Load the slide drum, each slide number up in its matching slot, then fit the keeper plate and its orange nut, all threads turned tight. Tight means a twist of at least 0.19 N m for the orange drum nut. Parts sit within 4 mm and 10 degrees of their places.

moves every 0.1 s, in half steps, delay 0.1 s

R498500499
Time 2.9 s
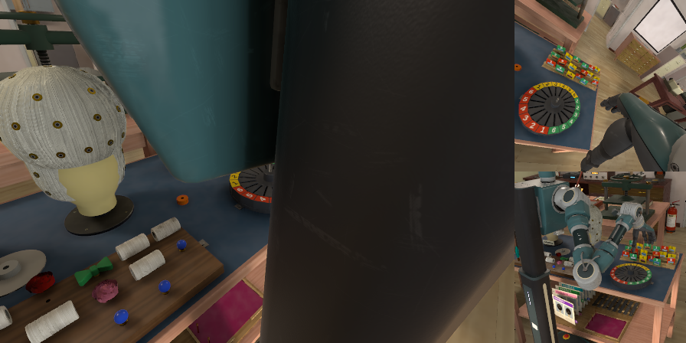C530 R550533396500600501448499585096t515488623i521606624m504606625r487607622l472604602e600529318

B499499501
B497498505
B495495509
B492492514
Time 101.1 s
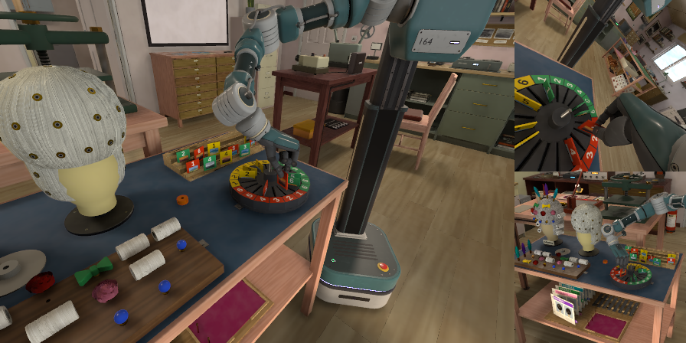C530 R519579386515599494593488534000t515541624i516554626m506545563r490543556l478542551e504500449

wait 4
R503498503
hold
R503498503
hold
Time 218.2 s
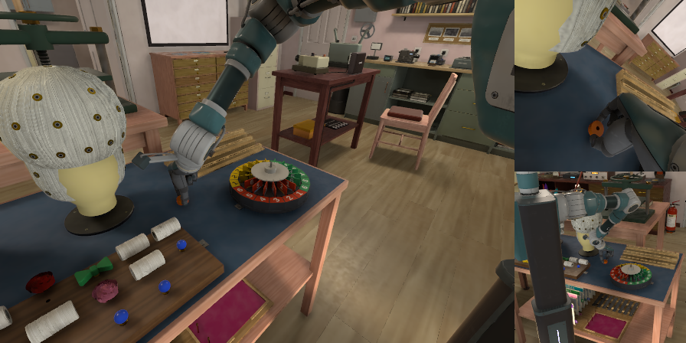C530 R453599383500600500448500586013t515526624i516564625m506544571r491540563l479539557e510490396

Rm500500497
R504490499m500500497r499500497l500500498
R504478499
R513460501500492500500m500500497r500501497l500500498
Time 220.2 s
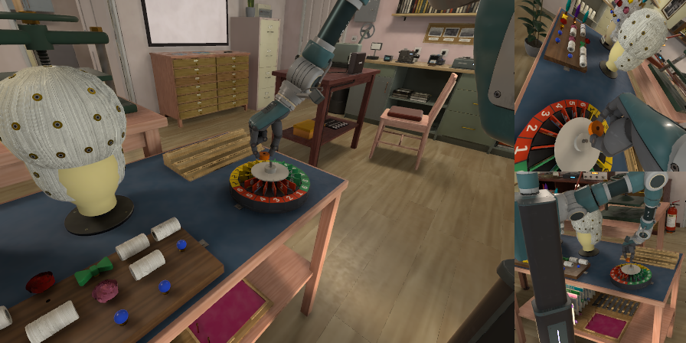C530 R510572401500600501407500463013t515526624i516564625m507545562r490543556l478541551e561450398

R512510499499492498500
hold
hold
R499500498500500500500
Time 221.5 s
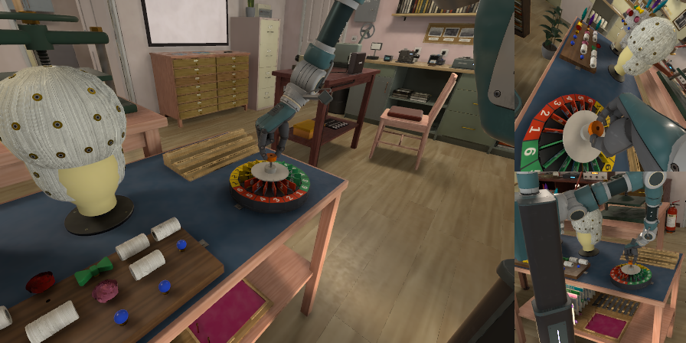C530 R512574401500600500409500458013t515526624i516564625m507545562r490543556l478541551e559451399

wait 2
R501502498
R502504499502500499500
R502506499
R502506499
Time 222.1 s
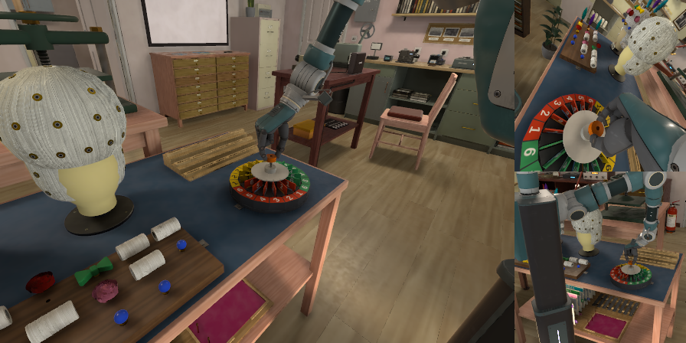C530 R512575401500600501409501457013t515526624i516564625m507545562r490543556l478541551e559451399

R501506498
R499506498
R499506498
R499506498
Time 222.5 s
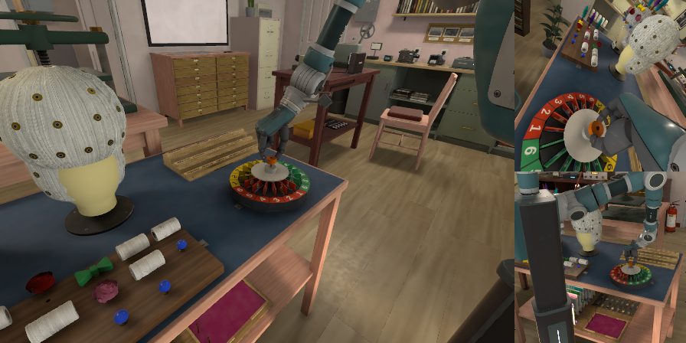C530 R512576401500600501409501458013t515526624i516564625m507545562r490543556l478541551e559453400

R499508498
R499508498
R501508498
R501508498
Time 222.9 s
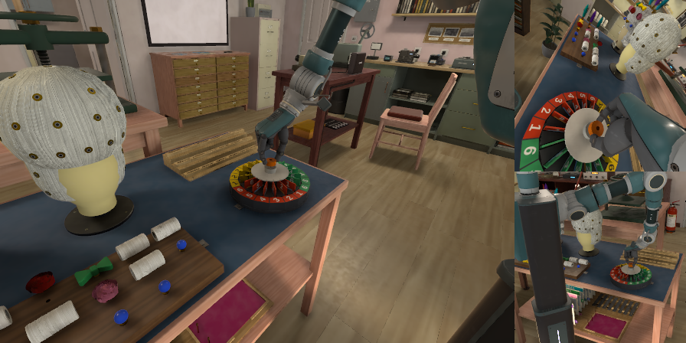C530 R512578402500600501409501458013t515526624i516564625m507545562r490543556l478541551e559454400

Rt503517495i502485495
hold
hold
R498500499500526500500t503519495i503482494
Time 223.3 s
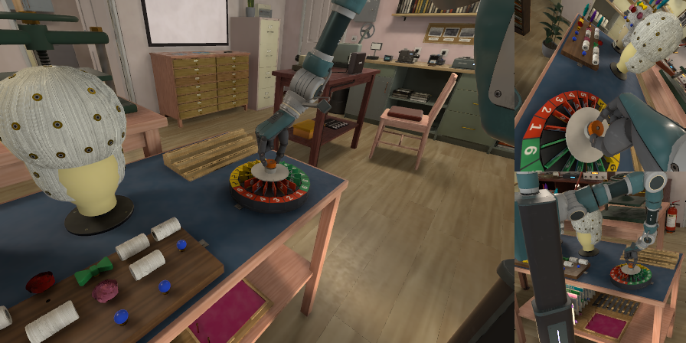C530 R512579401500600501409501458013t516526624i516564625m507545562r490543556l478541551e558455400

R498500499501552502500t503521494i503479493
R498500499501554502500t502522494
R498500499500544500500t502523493
R498500501500538500500
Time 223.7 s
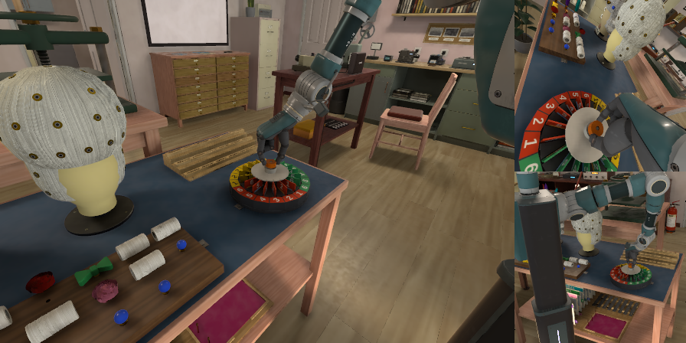C530 R512579401500600501401500488013t516526624i515563625m507545562r490543556l478541551e573458398

R498500501500538500500
R499500498500538500500
R499502496500544500500e611610442
R497502497500548500500e591612437
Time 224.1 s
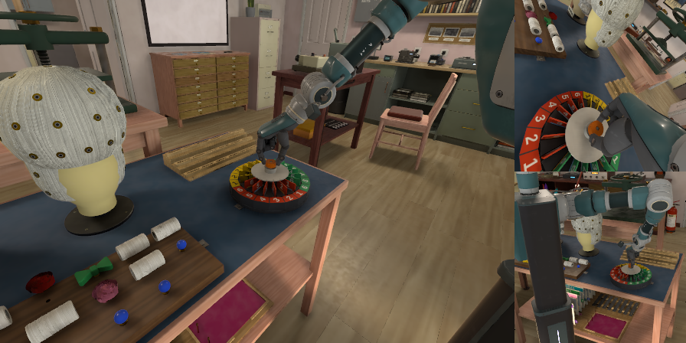C530 R512579401500600500401500516013t516526624i515563625m507545562r490543556l478541551e596476388

R497502497500550500500e559602443
R497504497500562500500e538596449
R498504499500578500500t503521494e518588460
R498504499502582499500t502510498i501490497e495570483
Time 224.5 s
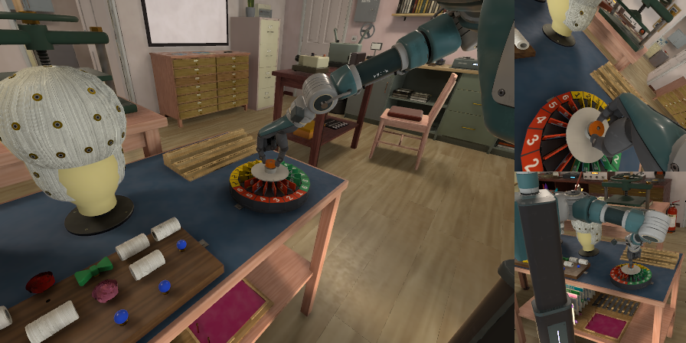C530 R512579401500600499417500556013t514527624i515564625m507545562r490543556l478541551e606496377

R498502501502574499500t501500500i500499500e482556496
R498502501500550500500t502499500i500501500e484548494
R498502501500522500500t502498500i500502500
Rt502498500i500502500
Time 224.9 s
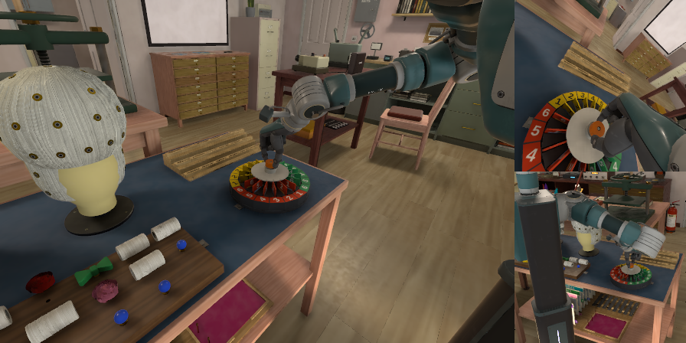C530 R512579401499600499450500587015t513525624i515565626m507545562r490543556l478541551e604506375

Rt501497500i500503500
Rt501493500i500509500m500499505r500498503l500499501
Rm500499506r500498506l500498505
Rt500497501m500501507r500499505l500499504
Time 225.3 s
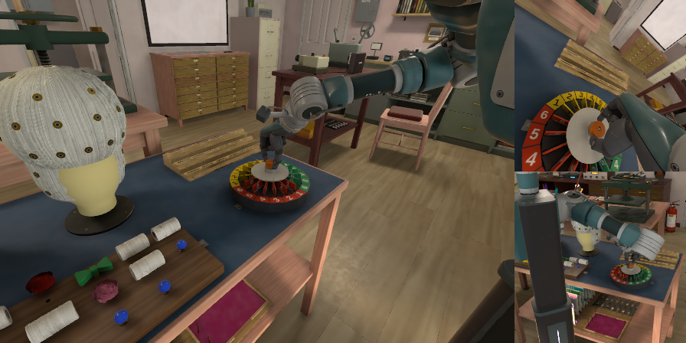C530 R512580401500600499450500587023t515520624i515571626m507544564r490541557l478541551e604506375

Rm500500506r500500503l501499506
R498500499502494499500t500501500m500500505r500500502
R497500497502472499500m500499504r500500502l501499504
R499500496499446498500r500500502
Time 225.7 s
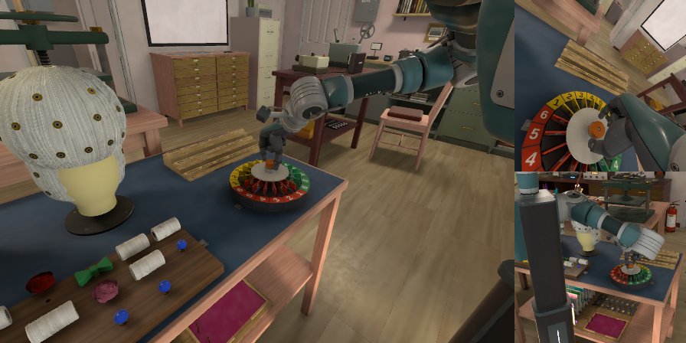C530 R512580401500600500447500585026t515518625i515575626m507544572r490541562l478539557e605503376

R499498498499426498500r500500502
R499498496500416500500m500500501r500500502
R499498496498414501500r500500502
R499498496498416501500e409386563
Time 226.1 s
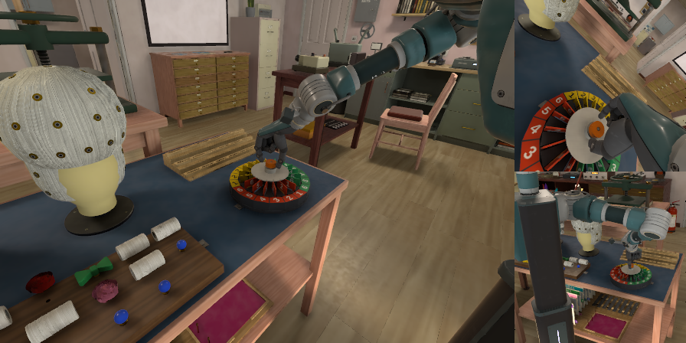C530 R512580401501600500410501544026t515519624i515575626m507544574r490541565l479539559e597477388

R497498497501422502500
R496498499501428504500
R498500494500432500500t500503500i500496500
R500502494500434500500t500504500i500495500
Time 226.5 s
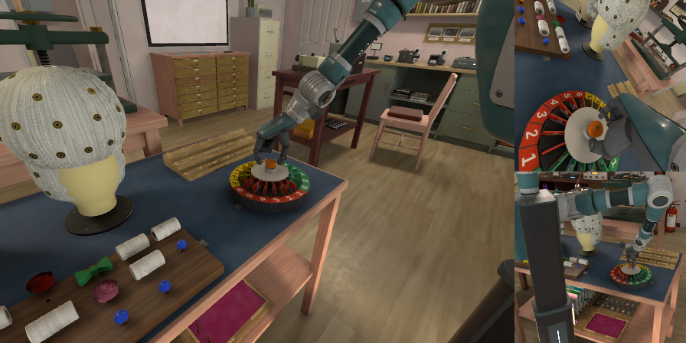C530 R512579402500600501401500489026t515519624i515575626m507544574r490541565l479539559e572459398

R502500493498444501500t500504500i500494500e408480518
R503500495498468499500t500504500i500494500
Rt500504500i500494500
Rt500499500i500494500
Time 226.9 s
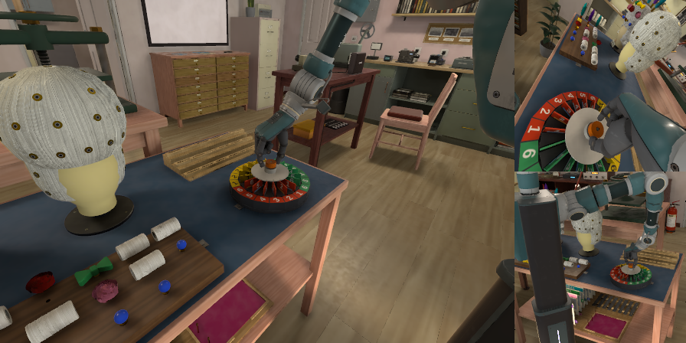C530 R512579401500600500409500458019t515522624i515568626m507544574r490541565l479539559e560456400

Ri500494500
Rt500498500i500494500
Ri501494500
R500500500500508500500t500508499i501492498m500500499
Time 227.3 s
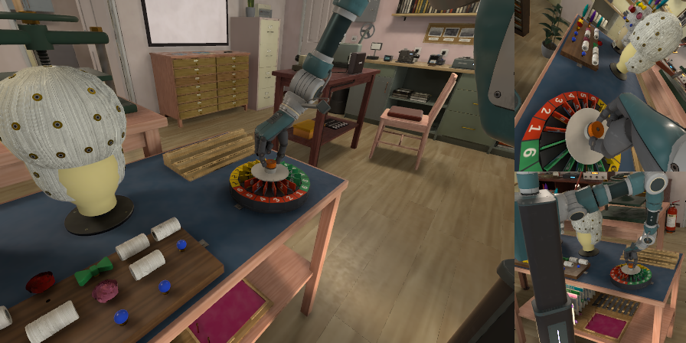C530 R512579401500600500409500458017t515521624i515563626m507544574r490541565l479539559e560456400

R500500500502532499500t501517496i502485494m500500497r500500497l500501498
R500500500502552499500t502525493i504478490l501500497
R502498499501556502500m500500497l501501497
R502498499501552502500t502524494i504478491m500500497r500500497l501501498
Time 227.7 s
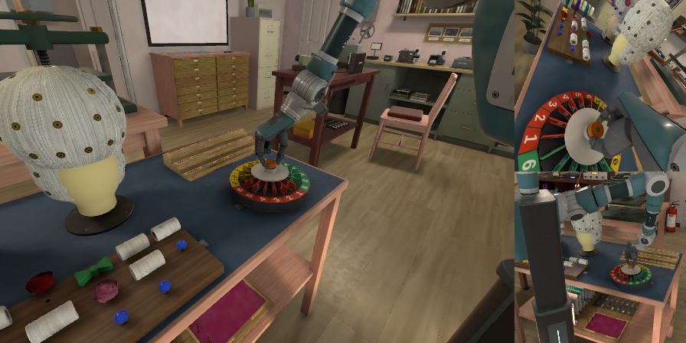C530 R511580401500600500402500483014t515523624i516560625m507544572r490541563l479539557e572459398

R502498499500548500500m500500497l501501498
R501498498499550498500t503523494m500500497r500500497l500500498e615590451
R501500498500558500500
R501500496500562500500m500500497r500501497l500500498e585608438
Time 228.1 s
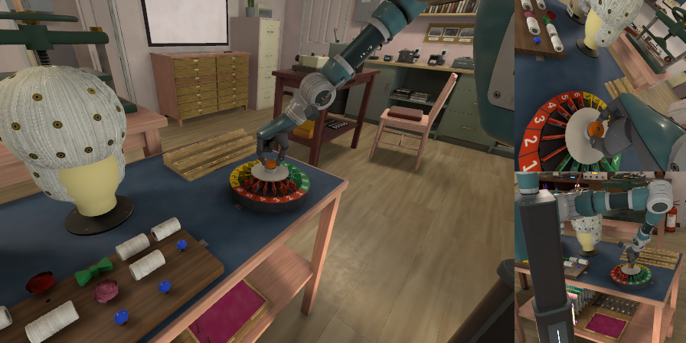C530 R512580401500600500402501520013t514524624i516561625m507544568r490541560l479540555e598479387

R499500496500570500500e548596448
R498502499501582498500t504519495i504477491e528598456
R498500499502582499500t502509498i502489497e507586471
R498500501502574499500t501500500i499500500m500500501r500499501l500500501
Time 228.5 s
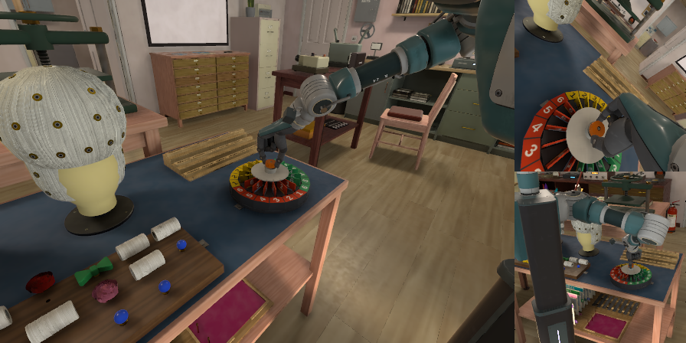C530 R512580401500600499427501569013t513526624i515563626m507544566r490542558l479540553e605499377

R498500499500552500500t501499500i500501500e490560484
Rt501498500i500501500
Rt501498500i500501500m500500501
Rt500496500i500502499
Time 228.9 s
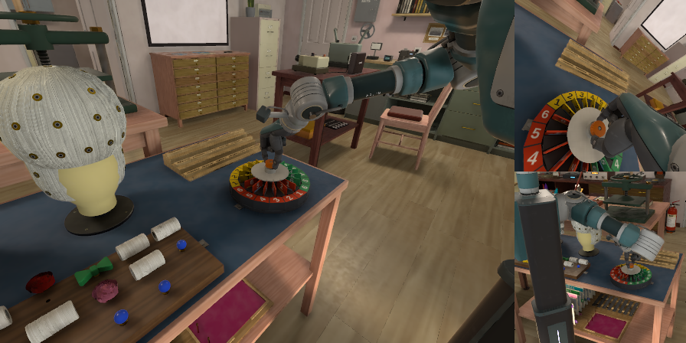C530 R512580401500600499450501587016t513524624i515566626m507544567r490541559l478540554e604507375

R500498500502500499500t501492500i500511499m500500502r500500502l500500502
R500498500t501494500m499501503r500500504l500500503
Rt502498500i500507500m499501504l500500503
R498498501500494500500m500499505r500500504l500500502
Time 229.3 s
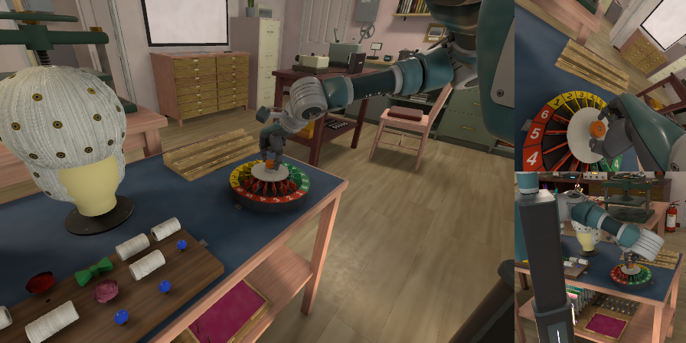C530 R512580401500600499450500587028t514517624i515575625m506545569r490541562l478540556e604507375

R498498501502472499500i500499500m500499504r500500502l500500502e500452523
R498500499502446499500r500500502
R497500497500426500500r500500502l501500501
R499498496500414500500l501500501
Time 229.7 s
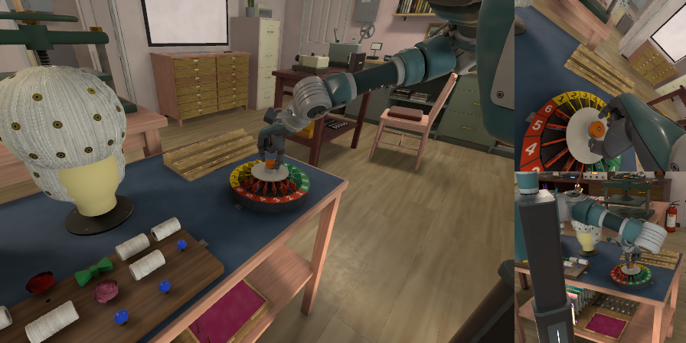C530 R512580401500600500429500570026t515518624i515575625m506544574r490540565l478540558e603491381

R499498496500412500500
R499498496500416500500l500499501e407384564
R497498497498424501500
R497498497498430501500e374418550
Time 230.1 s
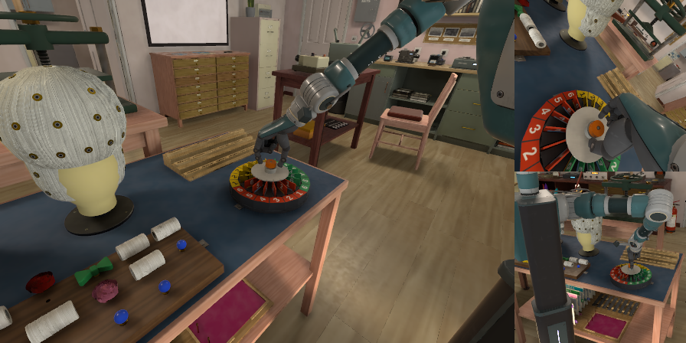C530 R512579402501600501401500515026t515518624i515575625m506544574r490540566l479539559e586466394

R497500497500432500500t500503500i500496500
R499500496501434502500t500504500i500495500e382460529
R502500493498444501500i500495500
R503502495498468499500t500504500i500495500
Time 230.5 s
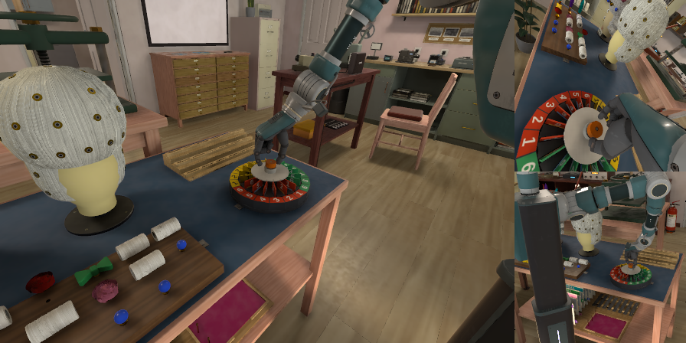C530 R512579402500600501406500466022t515521624i515572625m506544574r490540566l478539560e562456400

R501500498t500499500i500495500
Ri500495500
Rt500498500i500495500
Ri500495500
